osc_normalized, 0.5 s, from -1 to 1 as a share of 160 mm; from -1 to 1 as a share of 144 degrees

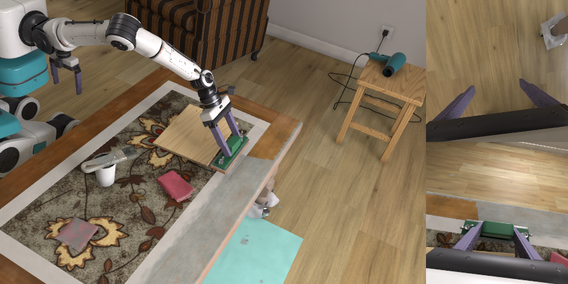R 229 -852 591, 1 -58 -81, -100 -2 0, 79. L 368 58 374, 0 0 -100, 0 -100 0, 128. Base. Camera -806 -1208 1528, 70 29 -65, 48 -87 12

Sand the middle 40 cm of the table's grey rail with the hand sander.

[-0.151, -0.380, -0.213, 0.000, -0.001, -0.005, -0.08, 0.000, 0.000, 0.000, 0.000, 0.000, 0.000, -1.00, 0.000, 0.000, 0.000]
